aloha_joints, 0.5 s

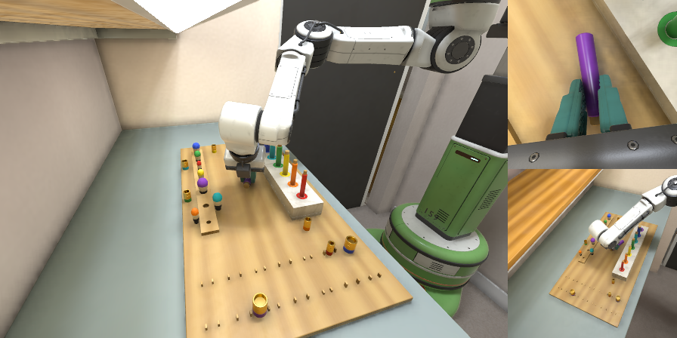R joints 20 93 -115 81 94 -95 -8, 892 10 950, -19 -46 -87, -92 38 0, 18. Torso joints 466. Camera 1030 531 1293, -24 -83 -51, -96 28 1
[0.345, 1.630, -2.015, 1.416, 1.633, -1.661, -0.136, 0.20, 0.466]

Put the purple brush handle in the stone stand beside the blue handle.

[0.542, 1.695, -1.919, 1.618, 1.626, -1.545, -0.112, 0.00, 0.466]
